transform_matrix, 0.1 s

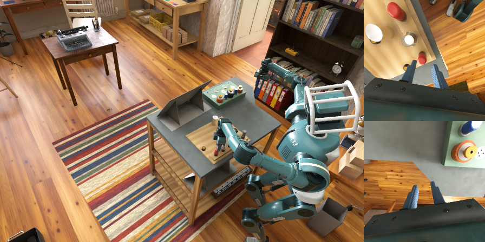R 279 -743 150, 1 0 -100, 94 -33 0, 32. L 475 -22 120, 1 1 -100, -25 97 1, 39. Base. Camera 479 976 1282, 17 -69 -70, -96 -29 5
right matrix: 0.334 0.942 0.005 0.279 0.942 -0.334 0.002 -0.743 0.004 0.004 -1.000 0.150; gripper: 0.032
left matrix: -0.968 -0.252 0.007 0.475 -0.252 0.968 0.010 -0.022 -0.010 0.007 -1.000 0.120; gripper: 0.039
base: 0.000 0.000 0.000

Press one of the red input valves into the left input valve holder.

right matrix: 0.334 0.943 0.005 0.279 0.943 -0.334 0.004 -0.743 0.005 0.003 -1.000 0.150
left matrix: -0.968 -0.251 0.008 0.475 -0.251 0.968 0.010 -0.022 -0.010 0.007 -1.000 0.121
